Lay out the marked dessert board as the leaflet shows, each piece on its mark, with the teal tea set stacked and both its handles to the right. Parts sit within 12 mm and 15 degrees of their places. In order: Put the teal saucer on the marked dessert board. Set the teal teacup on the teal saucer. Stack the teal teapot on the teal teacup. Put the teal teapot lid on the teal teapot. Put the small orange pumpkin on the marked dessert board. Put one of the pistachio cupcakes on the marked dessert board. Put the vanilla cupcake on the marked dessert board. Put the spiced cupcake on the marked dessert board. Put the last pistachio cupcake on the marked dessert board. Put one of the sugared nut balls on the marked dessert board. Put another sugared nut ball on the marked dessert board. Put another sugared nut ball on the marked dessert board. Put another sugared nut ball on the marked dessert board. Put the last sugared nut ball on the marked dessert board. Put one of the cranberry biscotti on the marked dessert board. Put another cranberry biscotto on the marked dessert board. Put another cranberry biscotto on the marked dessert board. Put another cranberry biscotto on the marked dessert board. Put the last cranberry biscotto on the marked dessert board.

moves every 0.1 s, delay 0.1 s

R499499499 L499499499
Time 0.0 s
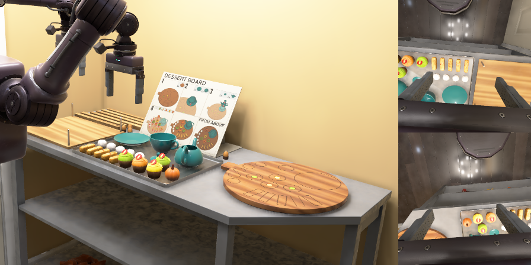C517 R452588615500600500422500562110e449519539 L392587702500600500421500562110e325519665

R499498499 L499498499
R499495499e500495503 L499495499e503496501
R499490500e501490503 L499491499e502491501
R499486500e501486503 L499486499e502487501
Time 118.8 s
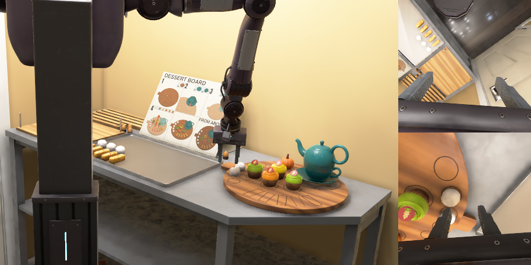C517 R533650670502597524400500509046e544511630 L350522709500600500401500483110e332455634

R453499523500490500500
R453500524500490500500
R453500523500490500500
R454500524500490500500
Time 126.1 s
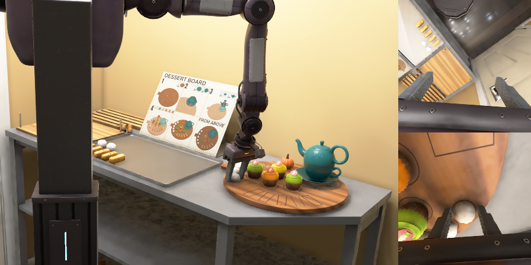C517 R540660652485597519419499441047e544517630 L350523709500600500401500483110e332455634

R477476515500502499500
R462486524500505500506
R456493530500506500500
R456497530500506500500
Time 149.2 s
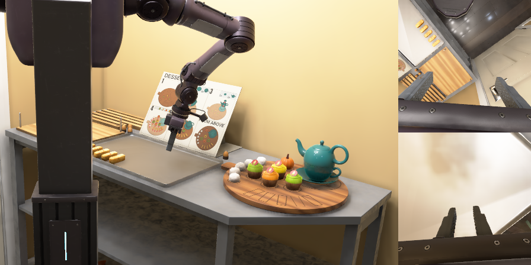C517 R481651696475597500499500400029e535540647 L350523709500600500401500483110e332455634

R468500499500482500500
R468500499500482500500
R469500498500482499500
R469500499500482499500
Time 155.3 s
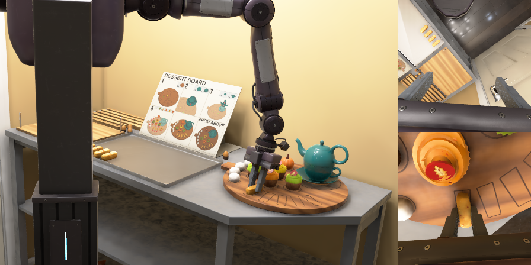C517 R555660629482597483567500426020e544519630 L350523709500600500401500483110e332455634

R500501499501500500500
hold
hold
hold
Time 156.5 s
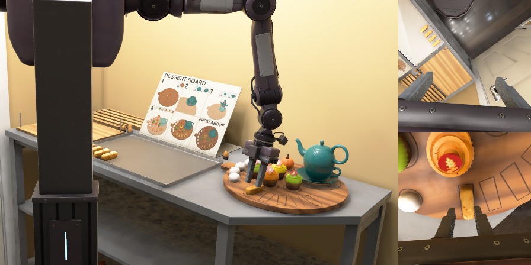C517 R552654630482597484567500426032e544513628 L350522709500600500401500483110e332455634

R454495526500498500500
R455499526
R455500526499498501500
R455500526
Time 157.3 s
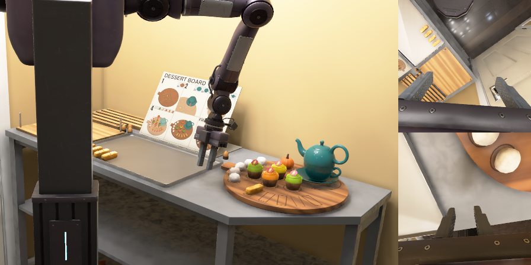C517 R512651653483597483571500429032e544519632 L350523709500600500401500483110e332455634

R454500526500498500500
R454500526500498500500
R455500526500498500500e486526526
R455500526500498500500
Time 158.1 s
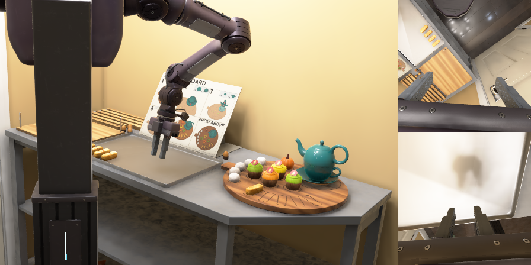C517 R471652676483597482575500433032e531542652 L350523709500600500401500483110e332455634

R455499526500498500500
R455500525
R454500526501498499500
R455500526
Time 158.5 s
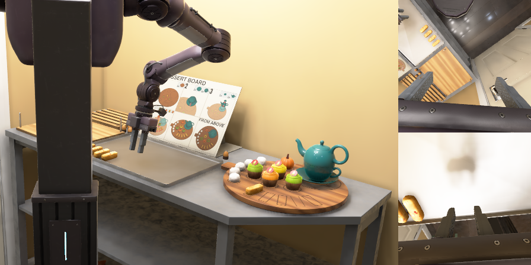C517 R451652688484597481576500436032e516551664 L350523709500600500401500483110e332455634

R456501525500498500500
R462504521
R471507515
R483507509501499500500
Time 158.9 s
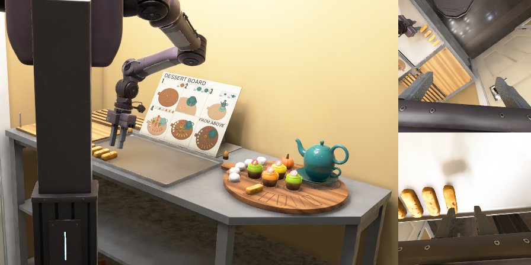C517 R431654699485597480578500438032e498556674 L349523709500600500401500483110e332455634

R494503503
hold
hold
hold
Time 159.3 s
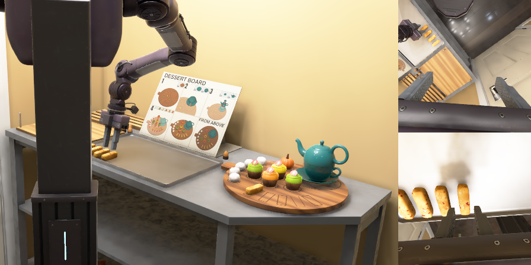C517 R427656701485597481579500439032e492557676 L349523709500600500401500483110e332455634

hold
hold
R501500499
hold
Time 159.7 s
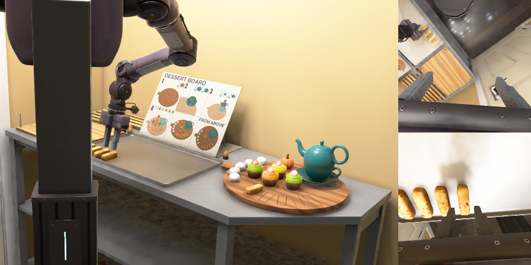C517 R427656701485597481579500438032e492557675 L349523709500600500401500483110e332455634

hold
hold
R500511499
R499522499500501500484
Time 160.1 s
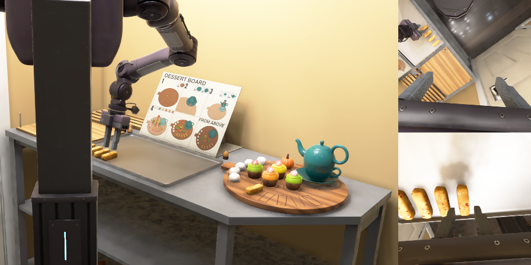C517 R427656702485597481579500438032e492557675 L349523709500600500401500483110e332455634

R500520498
R500512499
R500506499
R500504499
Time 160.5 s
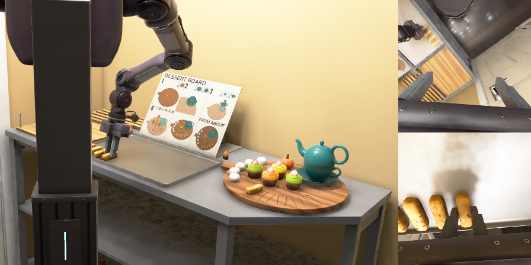C517 R427664701485597481578500438021e489560675 L349523709500600500401500483110e332455634

hold
R500503499500500500494
hold
hold
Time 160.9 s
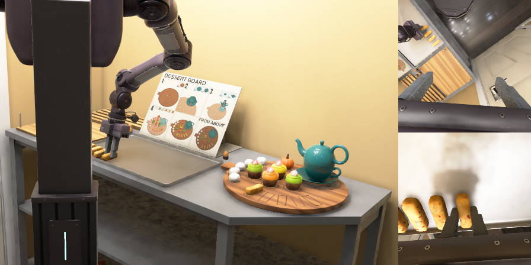C517 R427664701485597481578500438020e488560675 L349523709500600500401500483110e332455634

R502490498
R506477495e516490503
R518472487
R532476478500499500500
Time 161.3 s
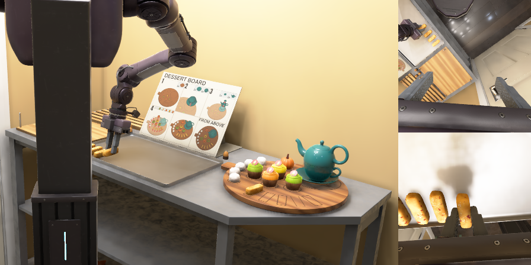C517 R428660701485597481578500438020e492558675 L349523709500600500401500483110e332455634

R541484473500498500500
R545491472
R545495472499499500500
R544497472499498500500
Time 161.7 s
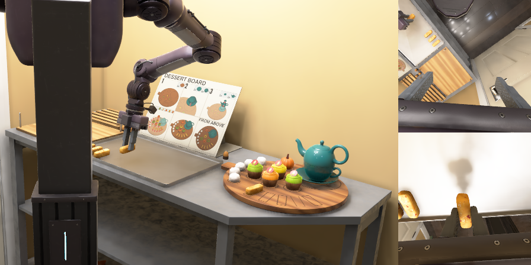C517 R445652691486597482579500439020e511553668 L350522709500600500401500483110e332455634

R544498472
R543498472500499500500
R544497471500499500500
R544497471500498500500
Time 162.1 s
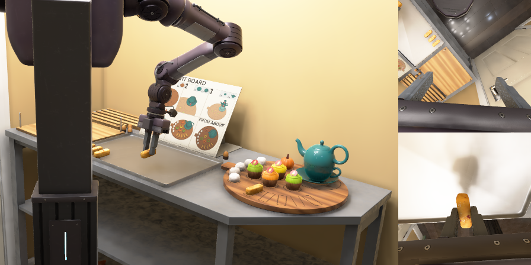C517 R465651679486597481581500441020e527545656 L350523709500600500401500483110e332455634

R543497471
R543497471500499500500
R544497471500499500500
R543497472500498500500
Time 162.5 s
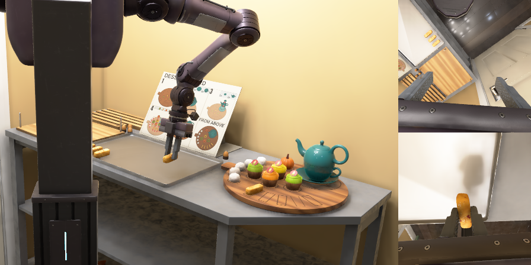C517 R488650665486597480582500443020e538534644 L350522709500600500401500483110e332455634

R543497472
R544497472500499500500
R544497472500499500500
R543497471500499500500
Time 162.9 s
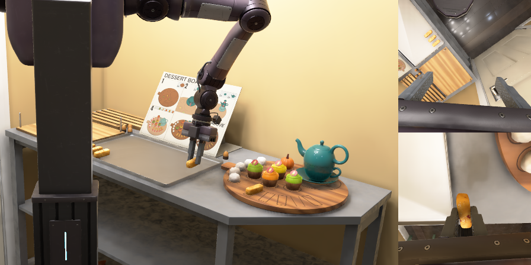C517 R508649654487597480583500445020e543522634 L350523709500600500401500483110e332455634

R543497471500498500500
R544497472
R544497472500499500500
R544497472500499500500
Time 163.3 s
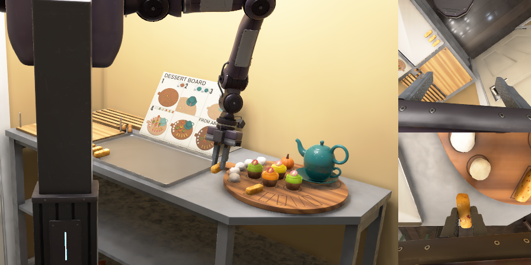C517 R528648642487597479584500446020e544512628 L350523709500600500401500483110e332455634

R543497472500499499500
R543497472500498499500e500494494
R544499472
R542504473501499500500
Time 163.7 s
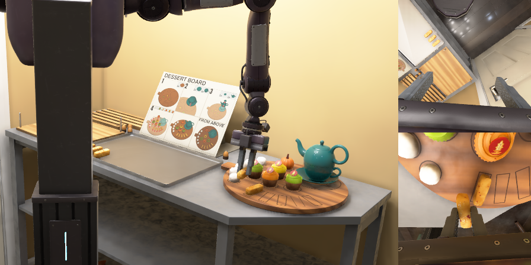C517 R549647630488597479586500448020e544507626 L350523709500600500401500483110e332455634

R536513475
R529520480500499499500
R517522488
R506520496
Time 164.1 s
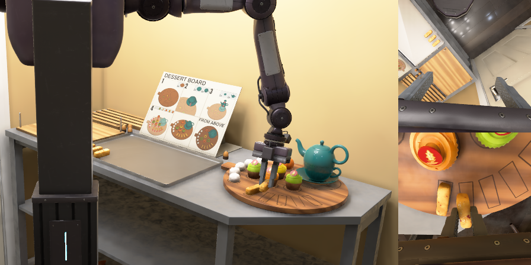C517 R564654621488597479586500450020e544513628 L350523709500600500401500483110e332455634

R501515498
R499509498500500500512
R499504499
hold
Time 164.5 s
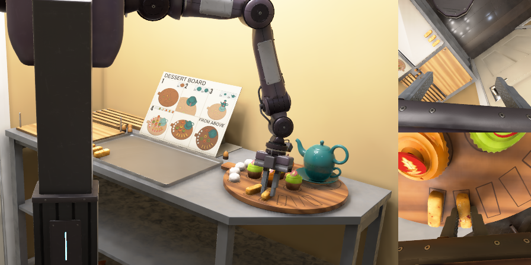C517 R565660621488597479586500450020e544520630 L350523709500600500401500483110e332455634

hold
hold
hold
hold
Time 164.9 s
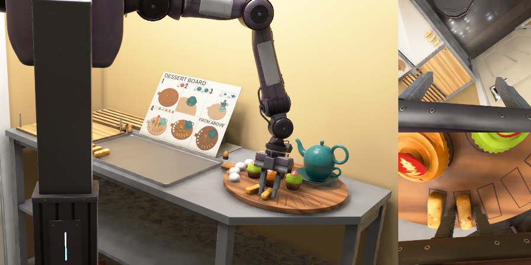C517 R565661621488597479586500450032e544521630 L350523709500600500401500483110e332455635

hold
hold
hold
hold
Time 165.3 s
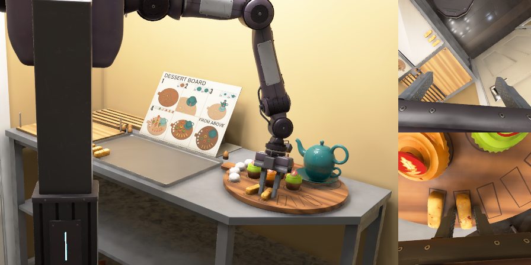C517 R565660621488597479586500450032e544521630 L349523709500600500401500483110e332455634

R499499499
hold
hold
hold
R496486501
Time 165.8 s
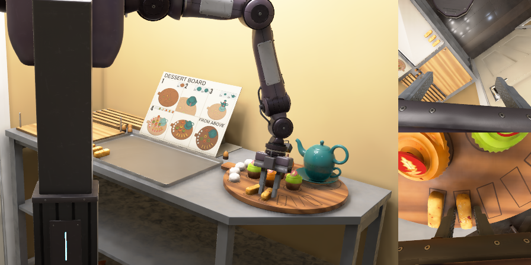C517 R565660621488597479586500450032e544521630 L350523709500600500401500483110e332455634

R491475505
R477478513
R462486521500501500500
R456492526500502500500
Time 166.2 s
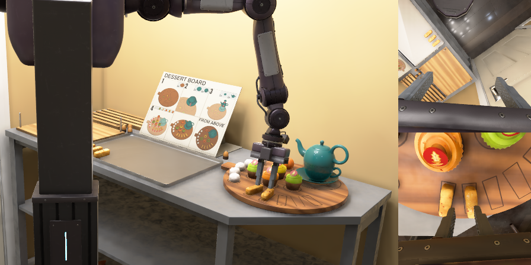C517 R560653624488597479586500450032e544513628 L350523709500600500401500483110e332455634

R455497527
R456500527500501500500
R456500526
R455500526500502501500
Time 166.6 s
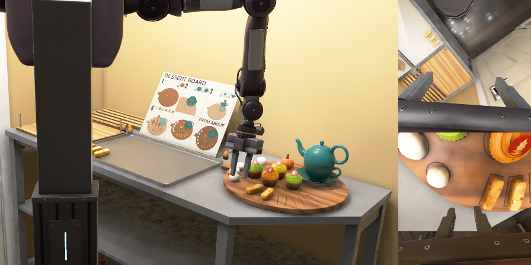C517 R542651634488597479585500448032e544511627 L349523709500600500401500483110e332455635

R454500527
R455500527500501500500
R455500527500501500500
R455500527500502500500
